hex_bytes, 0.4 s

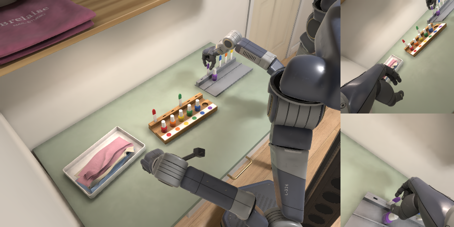R 134 801 1150, -6 100 6, -61 -8 79, 11, tips 15 28 124, 15 66 126, 7 43 74, -10 40 66, -21 39 59. L -92 737 475, -4 100 7, 47 9 -88, 21, tips 15 -28 124, 23 -65 125, 6 -65 125, -10 -40 66, -21 -39 59. Base. Camera 895, -6 70 71, 100 8 0

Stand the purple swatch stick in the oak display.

800800800800800800FBA80185480780F792802800800800800800800800800800800800800800800800C69800800800800800800800800800800800800800800800800800800
